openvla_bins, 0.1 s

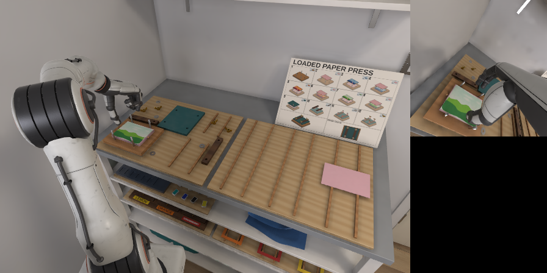R -325 -96 1034, 5 74 67, 47 -61 64, 85, tips 21 13 177, 34 120 178, 9 120 178, -14 57 94, -31 56 85. Base. Camera 742, -5 -75 -66

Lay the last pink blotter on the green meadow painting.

128 128 128 128 128 128 160 128 128 128 128 128 128 128 128 128 128 128 128 128 128 128 129 128 126
